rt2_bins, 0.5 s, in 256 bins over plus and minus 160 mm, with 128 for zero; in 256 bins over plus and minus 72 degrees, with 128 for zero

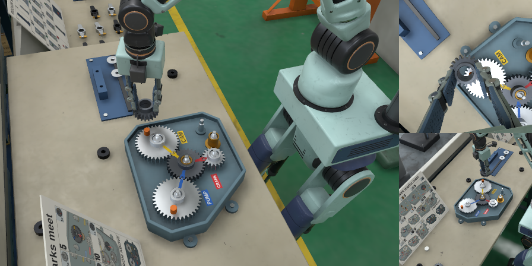R 452 -125 141, -5 -11 -99, -91 41 0, 39. Base. Camera 605 551 828, -27 -60 -75, -94 34 7

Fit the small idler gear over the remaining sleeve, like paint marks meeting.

0 65 168 128 128 127 92 208 128 128 128
